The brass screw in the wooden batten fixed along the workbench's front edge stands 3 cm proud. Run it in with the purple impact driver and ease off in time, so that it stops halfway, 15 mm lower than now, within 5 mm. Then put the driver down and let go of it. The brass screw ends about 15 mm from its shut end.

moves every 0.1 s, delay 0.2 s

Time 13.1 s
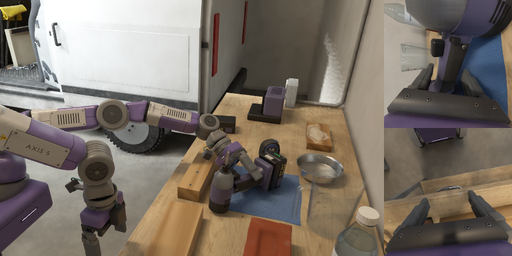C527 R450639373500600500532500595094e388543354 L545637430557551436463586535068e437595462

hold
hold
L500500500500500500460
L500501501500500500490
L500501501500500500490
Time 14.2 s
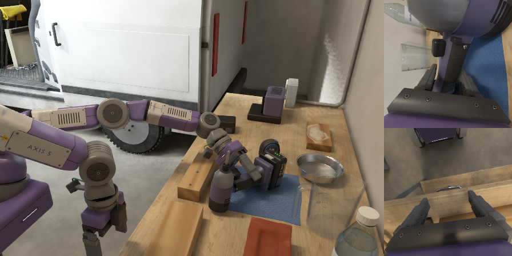C527 R451639373500600500532500595094e388543354 L545634430556552436461585535053e437593462

L498478500
L499487501
L499494500
hold
hold
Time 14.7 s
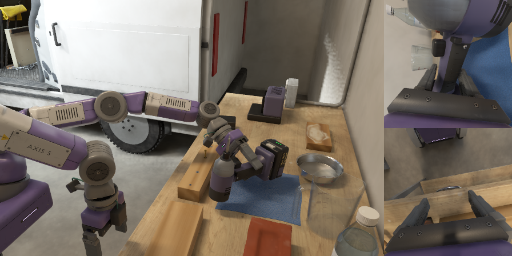C527 R451639373500600500532500595094e388543354 L545627430557551436462586535053e437588462

hold
hold
L499493500
hold
L498493501
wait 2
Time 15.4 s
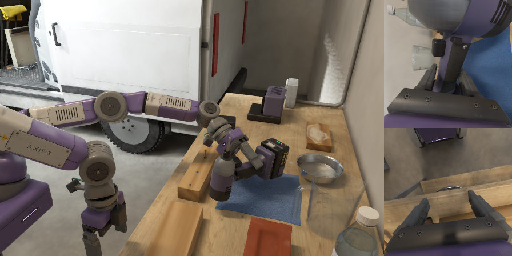C527 R450639373500600500532500595094e388543354 L545626430557551436462586535053e437588462

R498493500500500500480 L497491501497499500500
R497485501500499499500 L495485501495499502500
R501473503499497497500 L491475503491498504500
R506467504499494494500 L489468504488497506500
R517475505498491491500 L488462505486496508500
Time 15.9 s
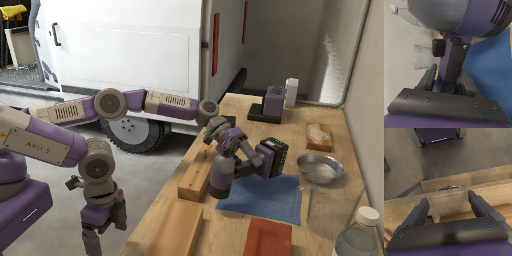C527 R450635374501600500531500595094e385541354 L544623430556550434459586530053e435584464

R526487504497488488500 L486461505485496509500
R531495505497487487500 L487462505484496508500
R531497505498487487500 L486465505485497508500
R530498506498487487500 L486468505485497509500
R530497505497487486500 L486471505485497510500
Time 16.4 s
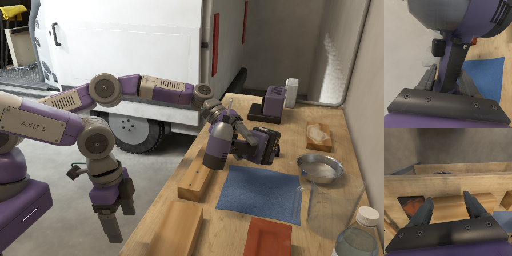C527 R463625376520598497512500599074e385541355 L537606433554540426443582503053e431574470

R529496507497486486500 L486476505485498510500
R529495508497486487500 L486479505485498509500
R528495508497487487500 L486482506485498510500
R526494509497487487500 L486484505485499511500
R524493509497487487500 L486485505486499511500
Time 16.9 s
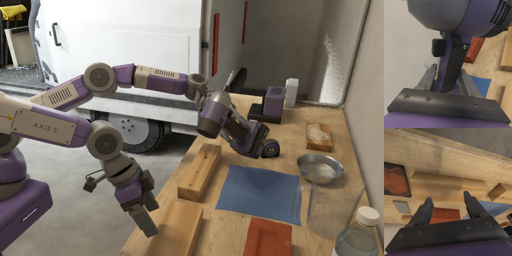C527 R480624380543590500487506599074e388544357 L531595435551529419428566479053e426569476

R524492510497487487500 L486487504486500511500
R523492511496487487500 L486488504486501511500
R522491512496487487500 L486490505487501511500
R520490513496487487500 L486491506487501511500
R518489514496487487500 L486491505487501512500
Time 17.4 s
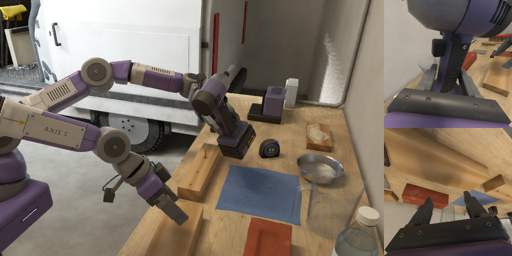C527 R493621385562578508466518592074e391547358 L524590438545518412415539464053e423568481

R517489515496487487500 L486492504487502512500
R517489515496487487500 L486492504487502512500
R515489515496487487500 L486494505487503512500
R513488516496487487500 L486494505488503512500
R512489516496487487500 L486495505488503512500
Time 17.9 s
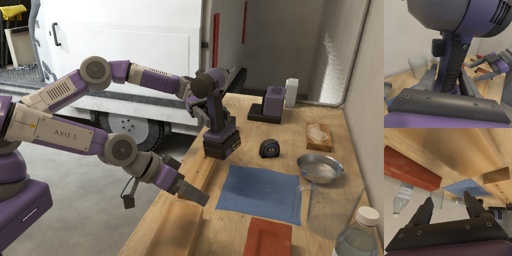C527 R504615393576563519451535580074e394550359 L517588441539506408408507461053e421568485

R511489516496487487500 L486494505488504512500
R509489516496487487500 L486495505488504513500
R507489517496487487500 L486496504489505513500
R506488517496487487500 L485496505489505512500
R504489518496487487500 L486496504489505512500
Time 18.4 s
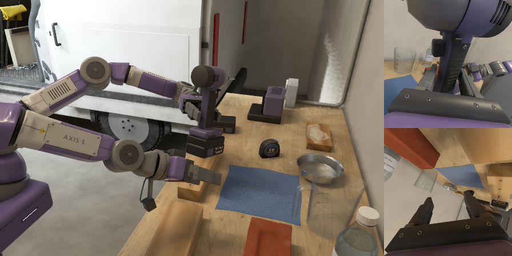C527 R510610402582546534443554563074e397553360 L510588444533495406408474470053e419570488

R502489517496488487500 L486497505489505513500
R501488518496488487500 L486497505490506513500
R500490518496488487500 L485497505490507513500
R499491517496488486500 L486497505490507512500
R497491517496487486500 L486498504490507512500
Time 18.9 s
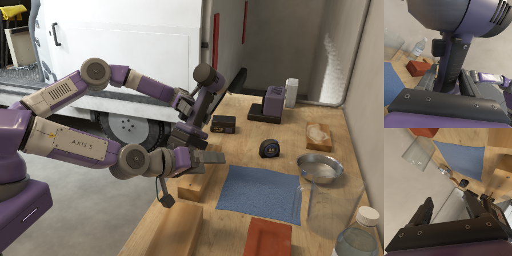C527 R513604412581530551446572544074e399557362 L502588447526483405417446487053e418572491

R495491517496487487500 L486498505491508513500
R493491515496488487500 L486498505491508513500
R492493516496488486500 L486498505491508512500
R491494515496488486500 L486498505491509512500
R489495514497488486500 L486499505492510513500
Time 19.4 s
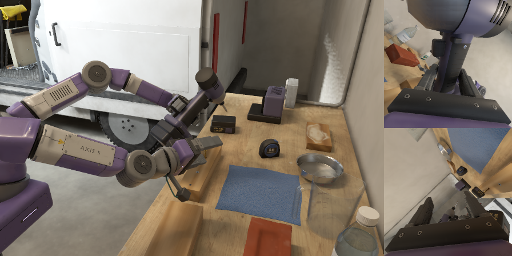C527 R511600422573515567458587526074e402562363 L495589450518472406435425510053e417575494

R488495513497488486500 L486500505493510513500
R487496514497488486500 L485500505493510512500
R486497513497488486500 L485500505493510512500
R484497512497488486500 L486501504493510512500
R484497512497488486500 L487501504493510511500
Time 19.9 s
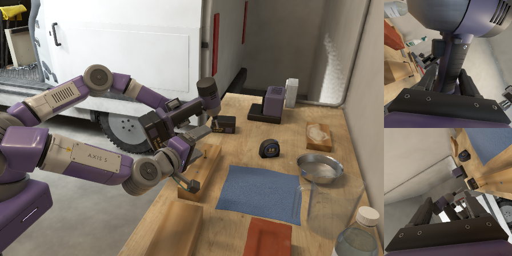C527 R505598430558503581478597512074e405567363 L488590454508462408460414531053e417579495

R483497514497488487500 L488500504494509510500e498510507
R481498521497488488500 L491499503495507507500e496509507
R478497529497490489500 L494498501497504504500e498506505
R480497536498494493500 L497497499
R485497538 L498496499499500500500
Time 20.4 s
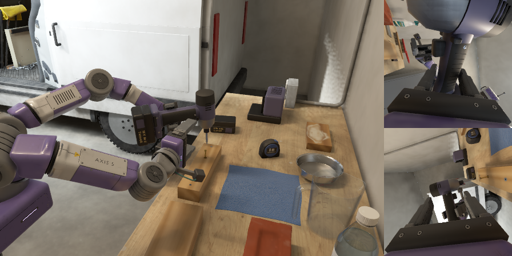C527 R496597439539497592500600504074e406571367 L482593457502454411484412545053e416583498

R492499530 L499496499499500500500
R499499519 L499496499
R501499508
hold
R499498499
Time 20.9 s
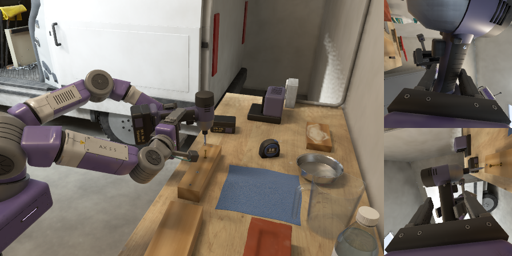C527 R492596454535496594504600502074e406572374 L482593457502454411485412545053e416583498

hold
hold
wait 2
R498498499
L499497498
R499499499
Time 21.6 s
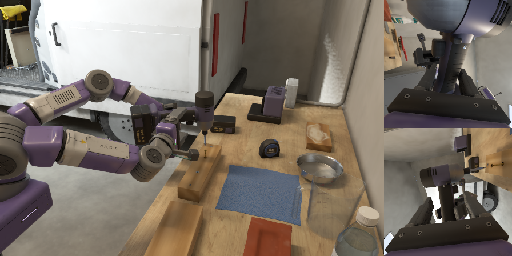C527 R492596454535496593504600502074e406572374 L482593457502454411485412545053e416583498

hold
hold
R500503503 L499498498
R502506508 L499500498
R505508513 L499502498
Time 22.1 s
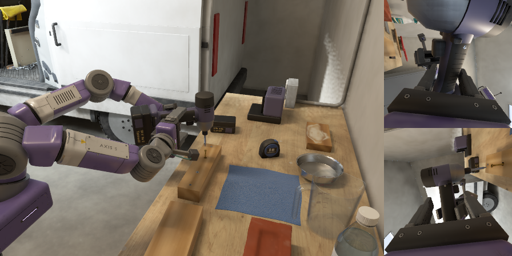C527 R492596454535496593504600502074e406572374 L482593456502454411485412545053e416584498

R506508515 L499501498500500499500
R505505516 L499501498
R505501516 L499500498500500499500
R505499513 L499499498
R503499510
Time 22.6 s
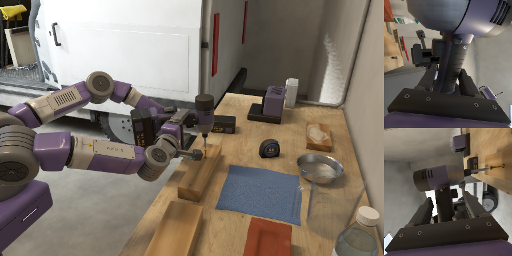C527 R495600462535496594504600502074e407583381 L482596456502454411484412545053e417585498

R501499506
hold
hold
hold
L499498499
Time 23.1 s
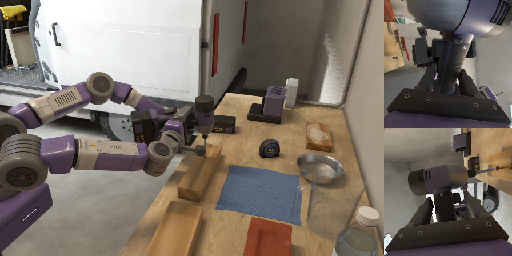C527 R497600466535496593504600502074e407587384 L482596456501455411484412545053e417585498

R499500500 L499499499
R499501499 L499499498
R498501499
R499499499 L499497498
L500497498
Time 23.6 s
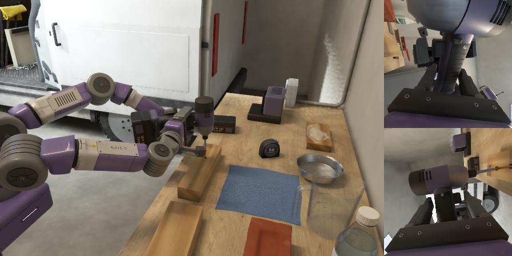C527 R497600466535496593504600502074e407587384 L482597456501455411484412544053e417586498

R500500501 L501497500
R500499501
R499499501 L499496500
R497499500 L498496500
R497499499 L497496499
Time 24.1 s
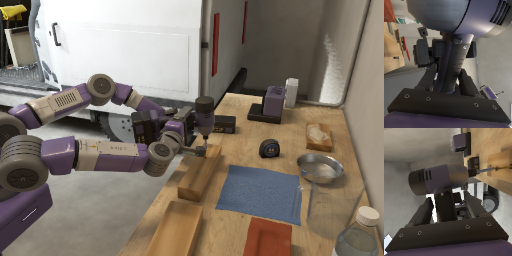C527 R497600466535496593504600502074e407588385 L482597456501455411484412545053e417587498

R499499498 L498497497
L499496498
R500500499 L500496499
R500500500
hold
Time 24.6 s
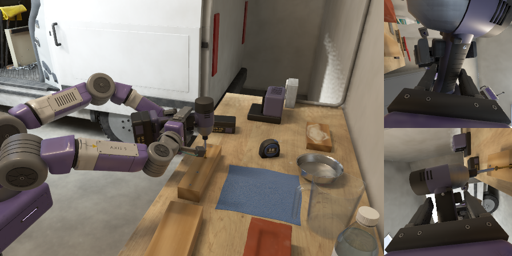C527 R497600466535496593504600502074e407587384 L482598456501455411484412544053e417586498

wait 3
R499499500500500500460
R499500500500500500460 L499497498
R498501499500500500460
L499497499
R499499499501500500460
